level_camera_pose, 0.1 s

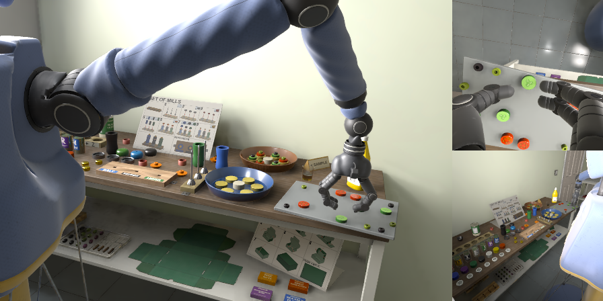R 385 521 1053, -1 100 1, -97 -1 25, 43, tips 0 -36 163, 15 30 160, -15 30 160. Base. Camera 577, 1 32 95, 100 -5 0
R596630513499600501403499525043t500500500i500500500m500500500 B500500500

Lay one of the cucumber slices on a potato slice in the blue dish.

R596631513500600501403500525040t500503495
